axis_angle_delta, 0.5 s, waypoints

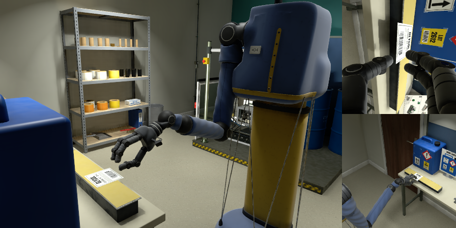R 915 -170 74, 88 -4 -47, 47 -3 88, 24, tips 0 -24 177, 15 23 178, -15 22 178. Base. Camera 1397 572 482, -69 -68 -25, -71 71 1

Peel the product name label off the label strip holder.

position: 3.8 -0.8 -2.1; rotation: -0.44 -0.90 0.06 0.3; gripper: 2.4; thumb: 0.0 0.0 0.0; index: 0.0 0.0 0.0; middle: 0.0 0.0 0.0
base: 0.0 0.0 0.0
